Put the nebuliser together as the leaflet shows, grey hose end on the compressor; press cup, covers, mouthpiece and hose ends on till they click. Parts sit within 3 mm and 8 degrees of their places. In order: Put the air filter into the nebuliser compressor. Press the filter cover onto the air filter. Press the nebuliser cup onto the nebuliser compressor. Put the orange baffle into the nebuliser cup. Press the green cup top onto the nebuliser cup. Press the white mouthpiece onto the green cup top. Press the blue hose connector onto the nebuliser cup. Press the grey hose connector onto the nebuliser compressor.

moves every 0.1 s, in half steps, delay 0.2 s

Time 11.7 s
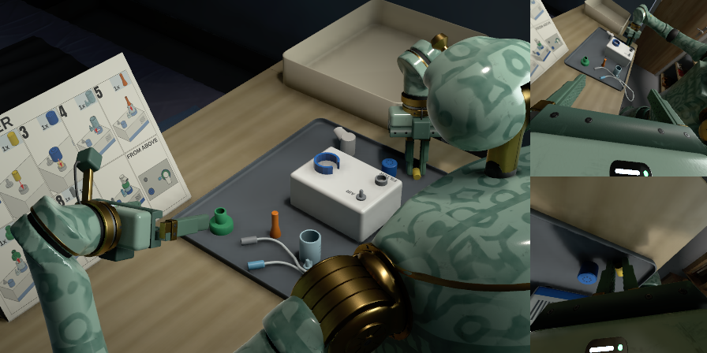C537 R569758598500598478600500498013e632706574 L465690488554545571584479450110e457725415

R501456494511488504500
R500470492517480508500
R498480489521476508500
R498486489522474511500
R498488489520474510500
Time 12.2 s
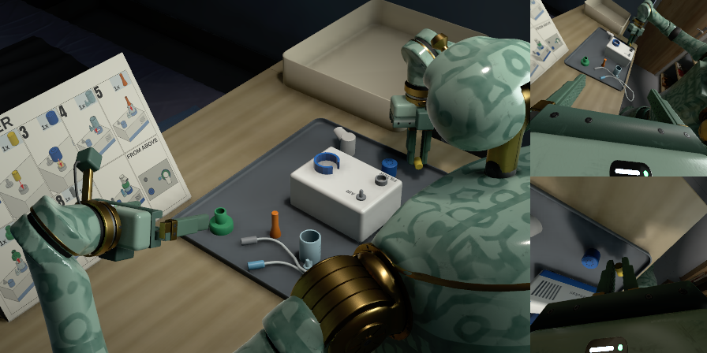C537 R569751597498599486600503507013e636703575 L465690488554545571584479450110e457725415

R498488489520476510500
R498488489522476511500
R498488489523476509500
R498488489521476508500
R498488489520474510500
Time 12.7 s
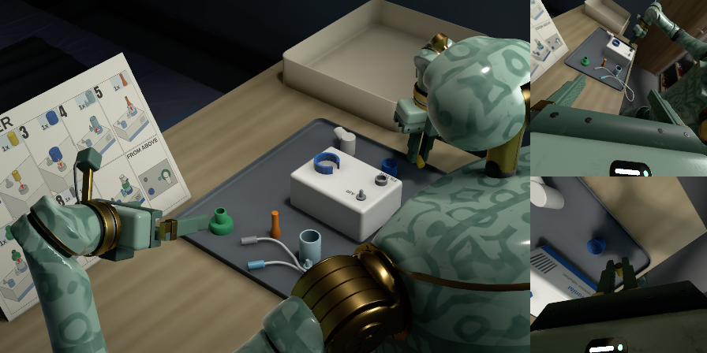C537 R569747594489599505594509532013e644703573 L465690488554545571584479450110e457725415

R497488487522474511500
R498486489522476511500
R496486489520476512500
R497488487520474512500
R497486487519474514500
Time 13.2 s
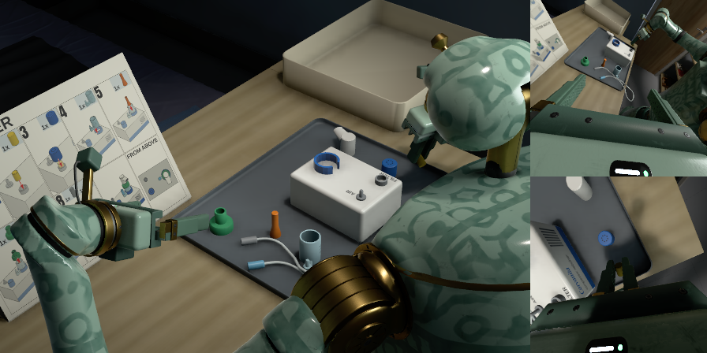C537 R568744591477595522583508555013e651703571 L465690488554545571584479450110e457725415

R495486485517474516500
R495486485517474516500
R495484485517474518500
R495484485514476519500
R495484483512476521500
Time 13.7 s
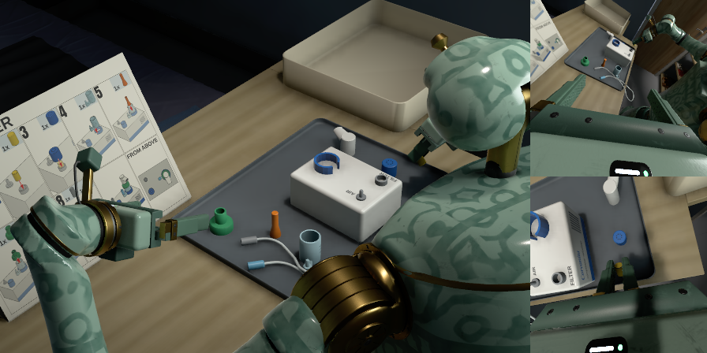C537 R566740587458586530566506575013e661705567 L465690488554545571584479450110e457725415

R495486483510474522500
R495486483510474522500
R495484483510474522500
R494484480507474524500
R494484480505474524500
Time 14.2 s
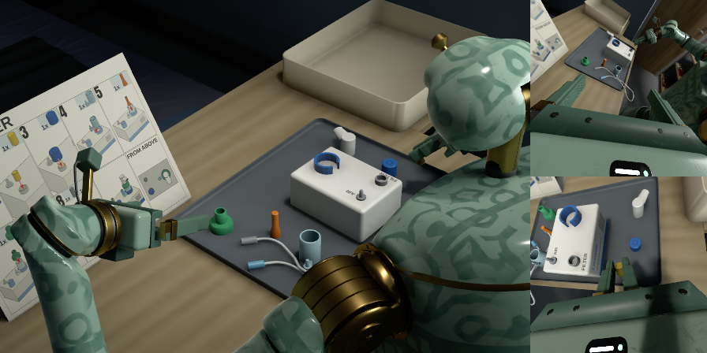C537 R565736583436572526545508589013e672705560 L465690488554545571584479450110e457725415

R496484481505474524500
R496484479505474524500
R496484479507474526500
R498484479507476526500
R498484479505476524500
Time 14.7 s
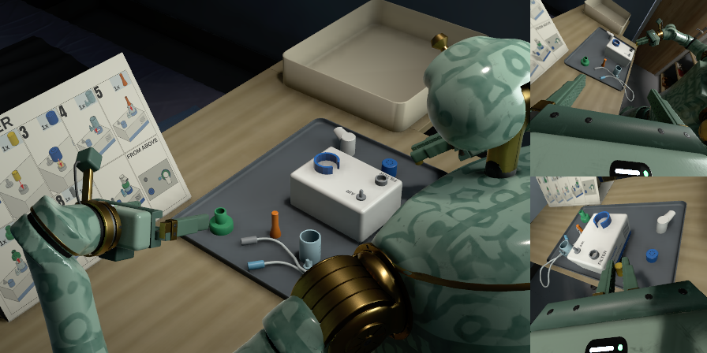C537 R563732577417554512520509598013e679702554 L465690488554545571584479450110e457725415

R498484479505474524500
R498484479505474524500
R498482479505476524500
R498484479506476522500
R499502485505482517500
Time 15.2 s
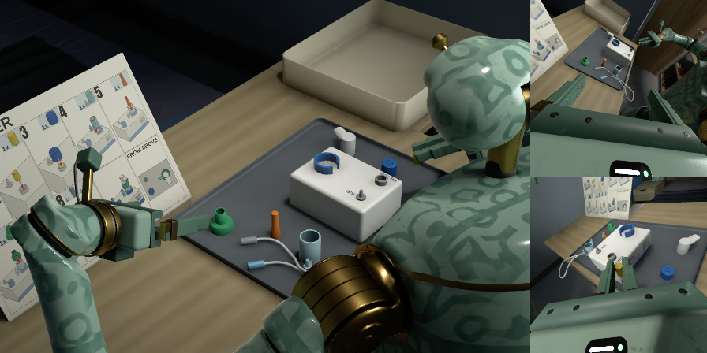C537 R563728572406534493495505600013e682704551 L465690488554545571584479450110e457725415

R500518492504490511500
R501516496
R500504498
hold
hold
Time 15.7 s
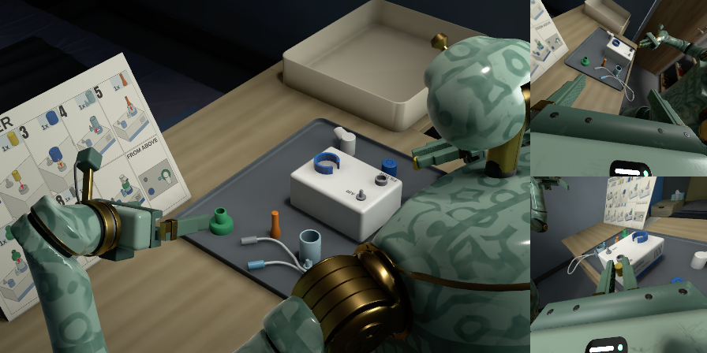C537 R563729569404522482481500598013e681711549 L465690488554546571584479450110e457725415

R480500496
R461502492
R451502490
R451502490
R453502490
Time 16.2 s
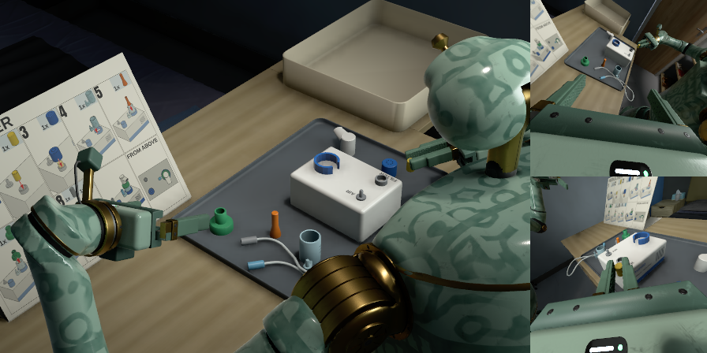C537 R558729568404522481481500598013e678713551 L465690488554546571584479450110e457725415

R459502491
R477504495
R494508499
R502510500
R502510498
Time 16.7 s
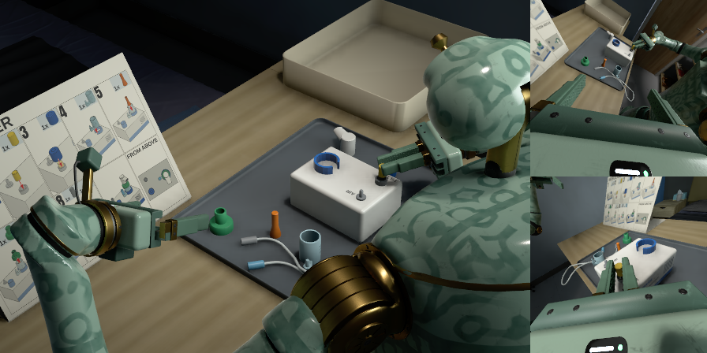C537 R547730566404522482481500598013e669718556 L465690488554546571584479450110e457725415

R500506498
hold
hold
hold
hold
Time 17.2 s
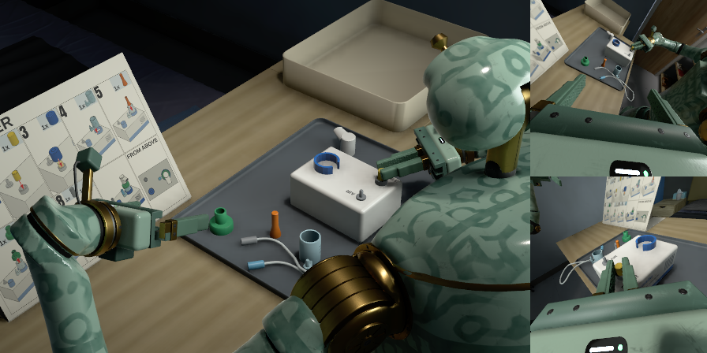C537 R547733566404522482481500598013e669719556 L465690488554546571584479450110e457725415

R502504500
R502508500
hold
R500504498500500500518
hold
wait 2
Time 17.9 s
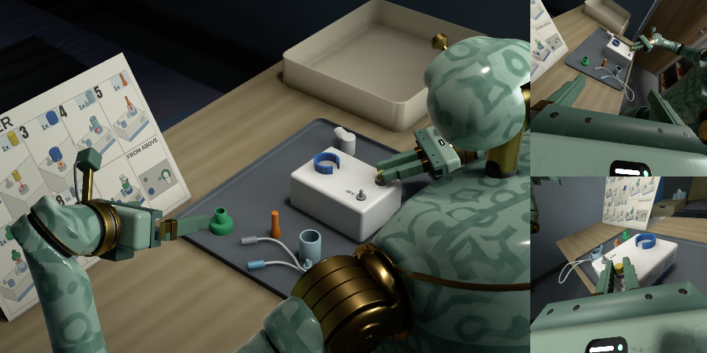C537 R547734566404522482481500598030e669720555 L465690488554545571584479450110e457725415

R502494500
R506476501
R510458500500500500516
R511448504499504496500
R512450513500508490500
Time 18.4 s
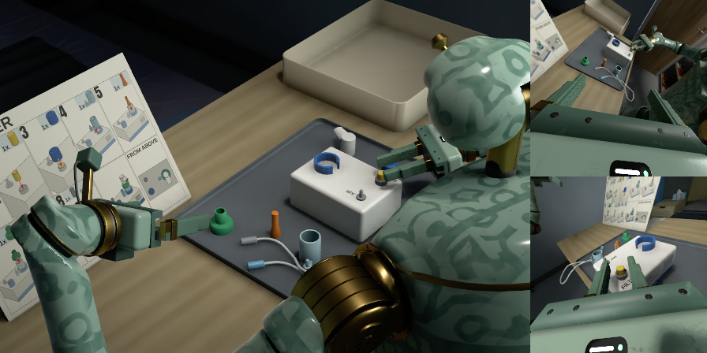C537 R548731566404522482481500598034e669718556 L465690488554546571584479450110e457725415

R508476520499514484500
R505504526499520477500
R504516529499522475500
R504518531499524475500
R504518531497524475500e489480514
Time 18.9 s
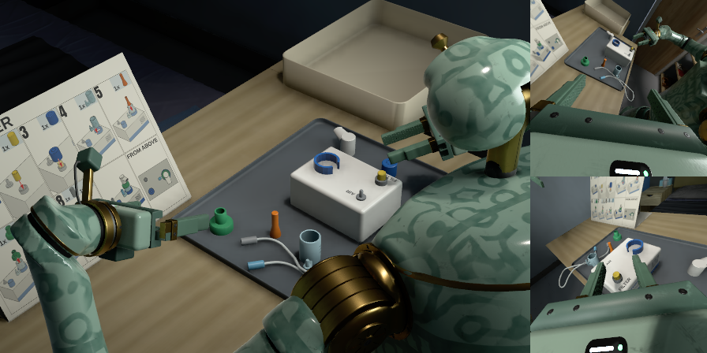C537 R550725571407536493494502600047e672707559 L465690488554545571584479450110e457725415

R506518530497524475500
R506516530497524475500
R506516530497524475500
R506516530495524474500
R506516528495524474500
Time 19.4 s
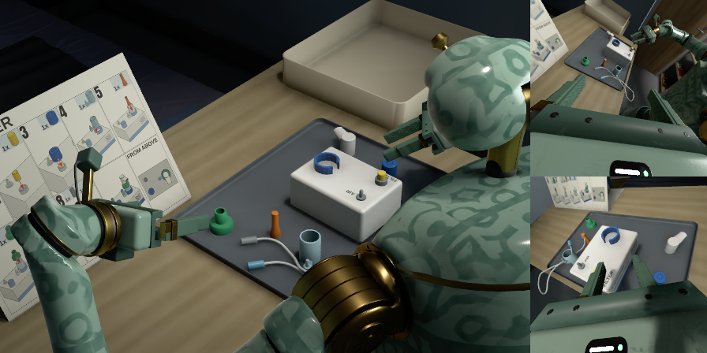C537 R551730580418556512517504599047e668702563 L465690488554546571584479450110e457725415

R508516528493526476500
R508516528493524476500
R507516526491522476500
R507516524489524475500
R507514526488524477500
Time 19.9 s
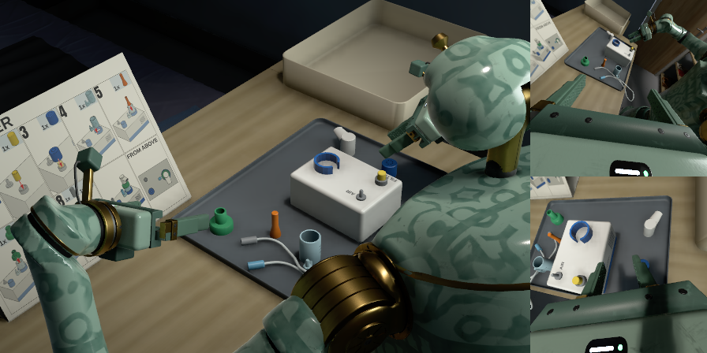C537 R553735588438575524539503592047e660701568 L465690488554546571584479450110e457725415

R509514524488524477500
R509514524488524479500
R507516524488522479500
R508516522488522479500
R508518520490520479500
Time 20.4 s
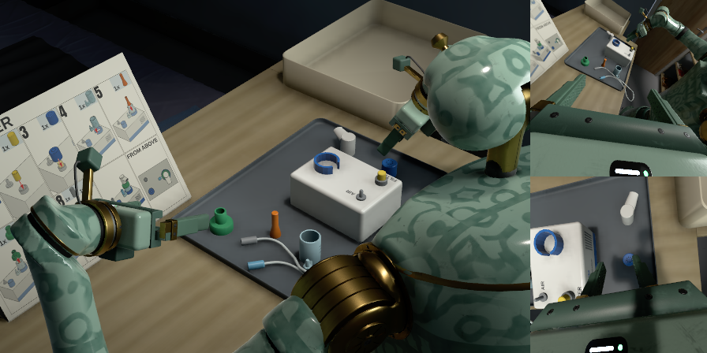C537 R555739595461588526560503580047e649698573 L465690488554546571584479450110e457725415

R505528513493514486500
R503534507495508493500
R502524502
R500506500
hold
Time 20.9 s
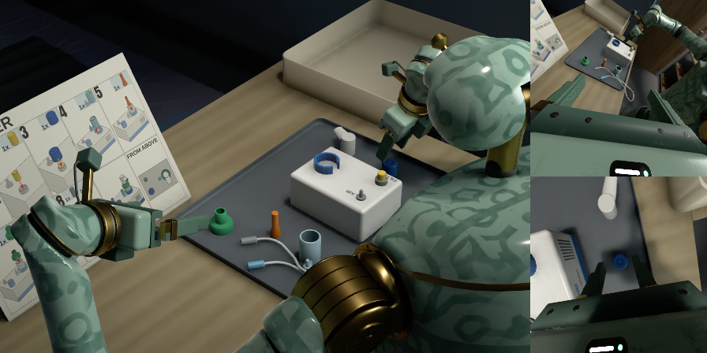C537 R556746599476594523570500571047e641697575 L465690488554546571584479450110e457725415

hold
R500516500
R500534500
R500538498
R500532500
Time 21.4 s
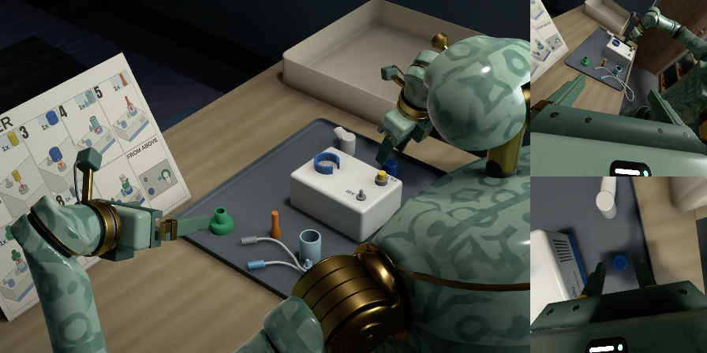C537 R556749599476594523570500571047e641698575 L465690488554545571584479450110e457725415

R500522500
R500512498
R502504498
hold
hold
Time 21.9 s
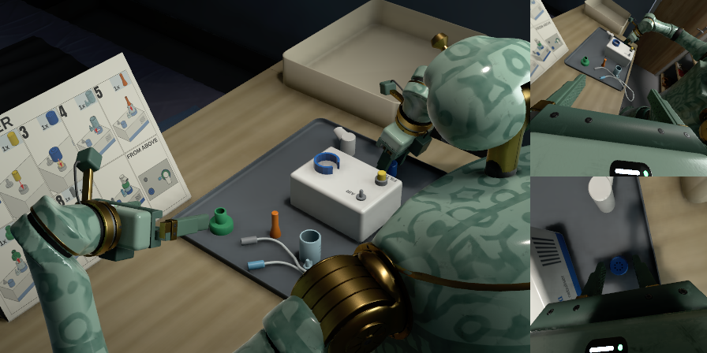C537 R556756599476594523570500571047e640702574 L465690488554546571584479450110e457725415

R500498500500500500460
R500498500500500500460
R500498498500500500460
R500500498500500500490
R500500500500500500490
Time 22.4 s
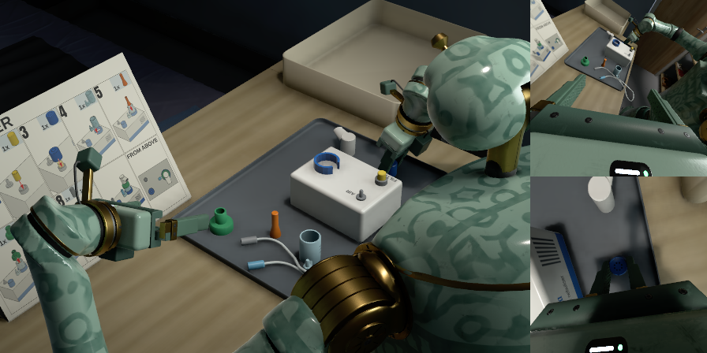C537 R556756599476594523570500571028e640702574 L465690488554546571584479450110e457725415

R500500500500500500490
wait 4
R501476496
R502452490
R500434471500496500500
R498426453500492500500
R498424440500490500500
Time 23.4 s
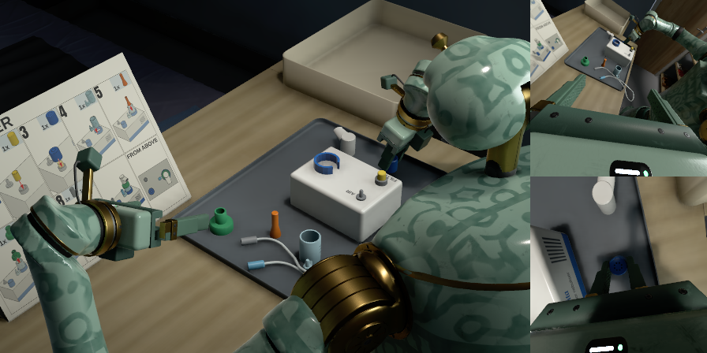C537 R556751598476594523570500571028e641700574 L465690488554545571584479450110e457725415

R498428430500488500500
R497438420500488498500
R496448413498488498500
R496460411498486500500
R496476413498486500500
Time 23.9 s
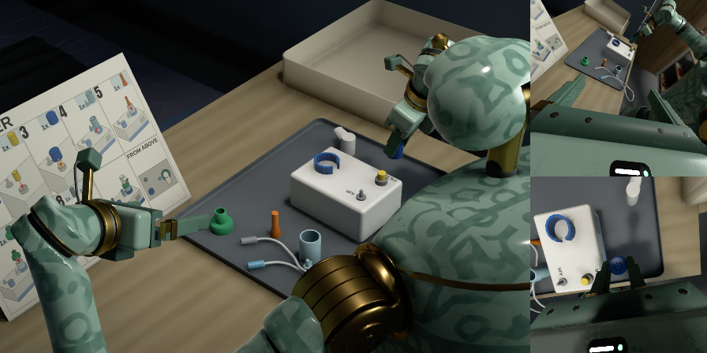C537 R555732581474594522563500578028e641690575 L465690488554545571584479450110e457725415

R497500436498490500500
R498516463500494500500
R499516484500496500500
hold
hold
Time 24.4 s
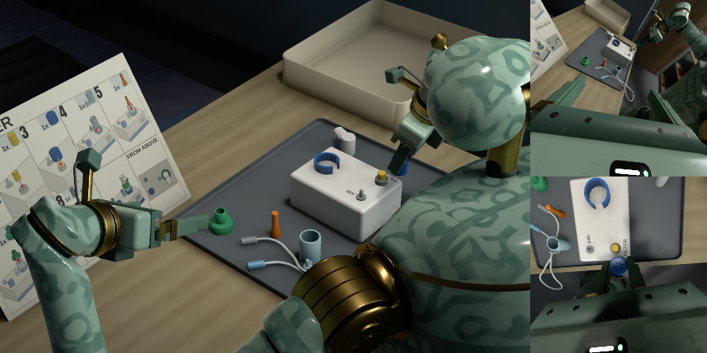C537 R554728563472594519555500583028e637688576 L465690488554545571584479450110e457725415

hold
R486500509
R472500519
R469506520
R474510515
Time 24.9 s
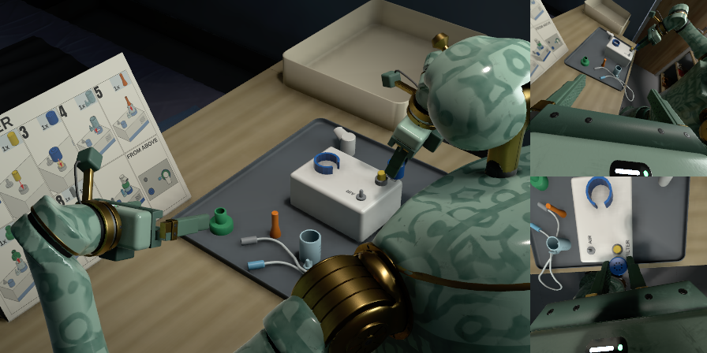C537 R552729564472594518554500584028e636689576 L465690488554546571584479450110e457725415

R486514509
R497516503
R502514500
R500512498
R500512498
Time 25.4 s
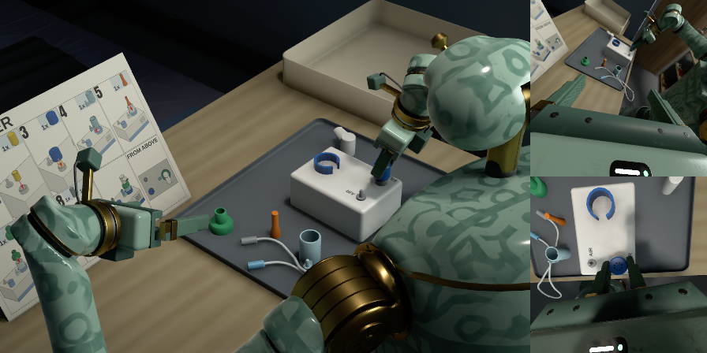C537 R548733567472594518554500584028e632690576 L465690488554546571584479450110e457725415

R500510500
R500506500
hold
hold
hold
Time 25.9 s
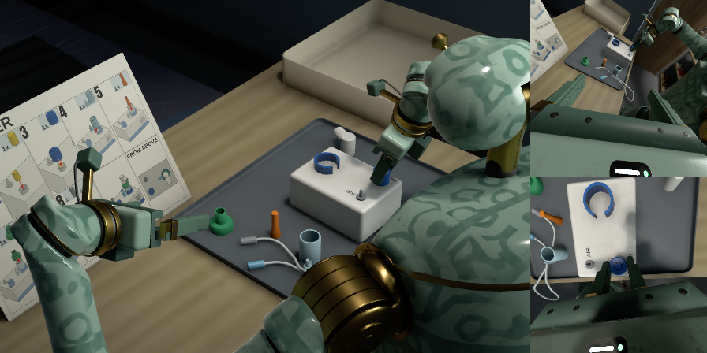C537 R548735567472594518554500584028e632692576 L465690488554546571584479450110e457725415

R502504498
R502512498
R500514500
R500520500
hold
hold
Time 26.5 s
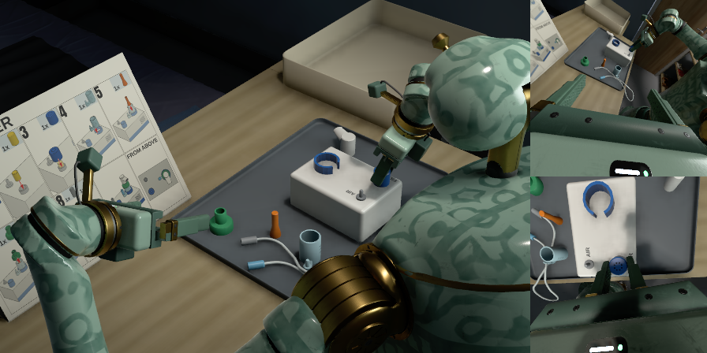C537 R548736567471594519555500584028e632693576 L465690487554545571584479450110e457725415

hold
R500506498
R500496498
R500494498
hold
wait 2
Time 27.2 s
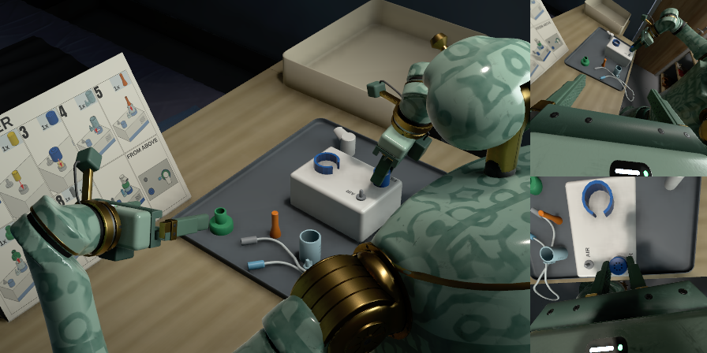C537 R548736567472594518555500584028e632693576 L465690488554546571584479450110e457725415

R500494498500500500519
hold
hold
R502500500
R504498499 L503502503500500500460
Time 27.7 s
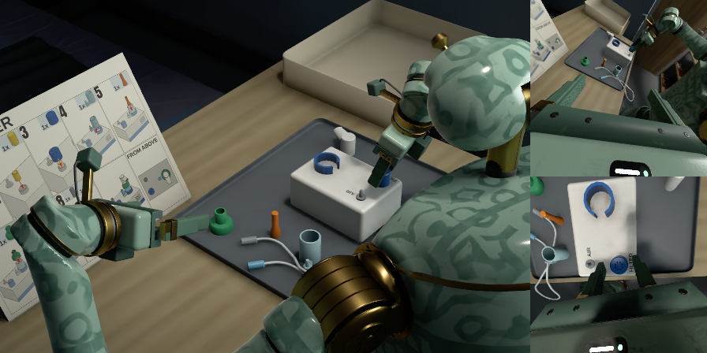C537 R548735566472594518555500584047e632692576 L465690487554545571584479450110e457725415

R514488491 L516512514497500505460
R526476483 L529524527492502510460
R539464480 L544538542487504514482
R548460486500504500493 L556550555484504517500
R553468511500512500500 L561554560484502519500e483486531
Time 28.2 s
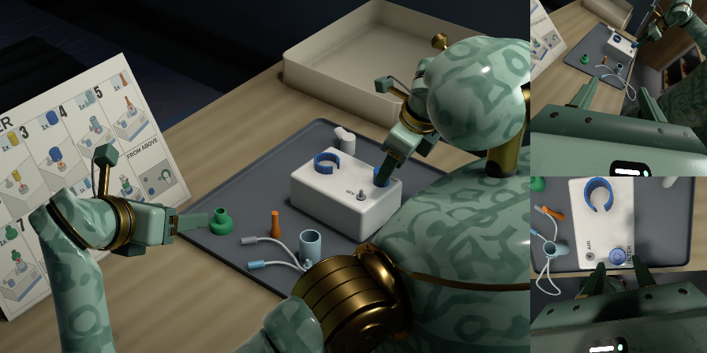C537 R552732564472594518555500584047e634691576 L469694492552551568584481450057e456725416

R554478542500518500500 L561554560484502519500
R551490566500524500500 L561554560484504519500
R547496579500526500500 L561554560484504519500
R542498581500526500500 L559552561484504519500e482486586
R538498573502526500500 L559552561484504519500e493496603
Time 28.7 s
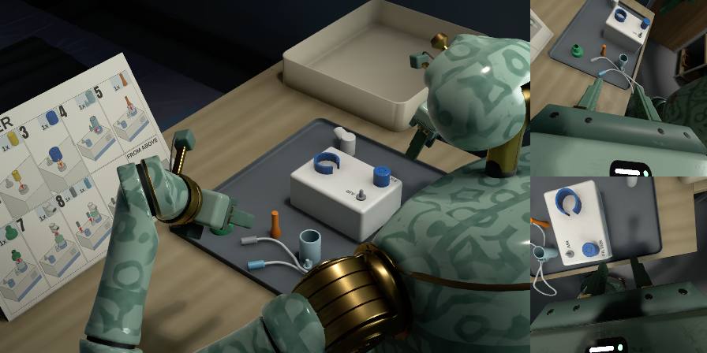C537 R566725574475594522567500574040e648687574 L486709509544571556585488449056e451719424

R531500558502520500500 L559552561484502519500e502498609
R522500539500512500500 L560552562484502519500e511496613
R512498519500506498500 L560552562483504521500e519494614
R503498505 L559552560483504521500
L555552557486502519500
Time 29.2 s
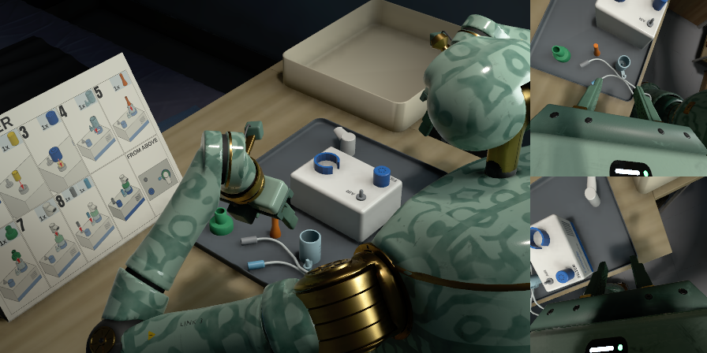C537 R574725590479594526579501561040e656687571 L502724526531586541585494448056e450717451

L550550552486502517500
L533548536491502512500e522490552
L515542515497502505500e509500516
L505524503
L502508500
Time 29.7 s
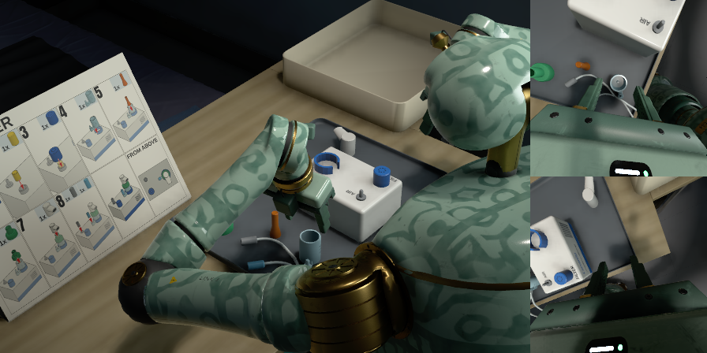C537 R574725590480594527579500561040e656687571 L514738539519594529584500445056e457715475

hold
hold
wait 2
L502518500
L504536501
L504542501e502514490
